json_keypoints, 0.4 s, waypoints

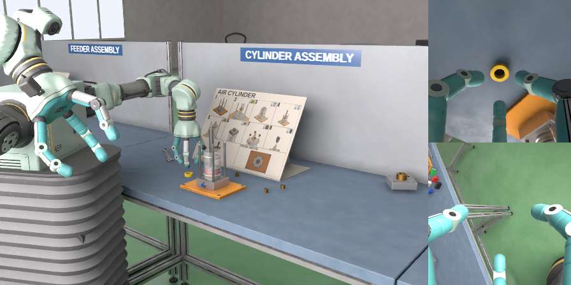R 444 -480 308, 66 -11 -75, -74 13 -66, 86, tips 0 -51 147, 45 25 147, -45 25 147. L 368 325 53, 0 0 -100, 77 64 0, 44, tips 0 30 147, 26 -15 146, -26 -15 147. Base. Camera 804 -1148 504, -22 94 -24, 97 22 -2
{"right": {"points": [365.7, -466.7, 397.6, 483.4, -487.1, 343.2, 405.2, -473.5, 272.6], "thumb": [0.0, -50.8, 146.5], "index": [44.7, 25.2, 147.0], "middle": [-44.6, 25.3, 146.9]}, "left": {"points": [368.5, 324.8, 172.8, 392.6, 345.2, 52.8, 343.6, 304.6, 52.9], "thumb": [0.0, 29.9, 146.7], "index": [25.6, -15.2, 146.4], "middle": [-25.8, -14.8, 146.8]}, "base": [0.0, 0.0, 0.000]}

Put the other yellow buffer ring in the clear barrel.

{"right": {"points": [365.8, -466.5, 397.6, 483.5, -486.9, 343.3, 405.2, -473.4, 272.6], "thumb": [0.0, -51.3, 146.7], "index": [44.5, 25.0, 147.0], "middle": [-45.2, 25.3, 147.0]}, "left": {"points": [368.1, 326.2, 132.8, 392.3, 346.6, 12.7, 343.2, 306.0, 12.9], "thumb": [0.0, 30.0, 146.7], "index": [25.6, -15.3, 146.3], "middle": [-25.9, -14.9, 146.8]}}
